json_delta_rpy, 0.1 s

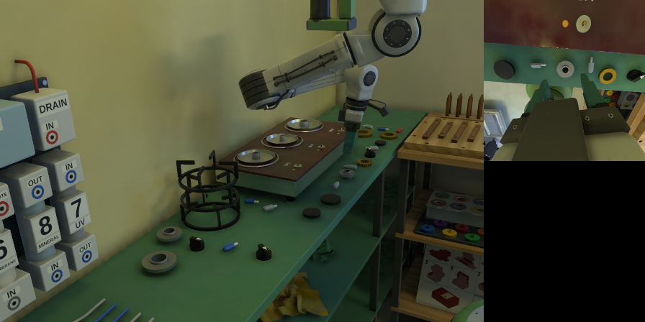R 492 -158 113, 14 3 -99, 25 -97 0, 62. Base. Camera -3 1261 658, 50 -79 -37, -86 -51 -6

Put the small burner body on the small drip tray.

{"arm": {"position": {"x": 0.1, "y": 0.0, "z": -3.6}}}
